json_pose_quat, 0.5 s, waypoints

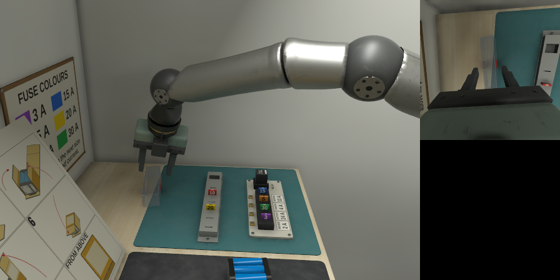R 780 -214 69, 23 -31 -92, -97 -15 -19, 53. Camera 603 585 464, 6 -93 -37, -100 -7 1
{"arm": {"position": [0.780, -0.214, 0.069], "rotation": [0.040, 0.733, -0.651, 0.191], "gripper": 0.053}}

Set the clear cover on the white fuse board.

{"arm": {"position": [0.791, -0.223, 0.029], "rotation": [0.035, 0.736, -0.648, 0.194]}}
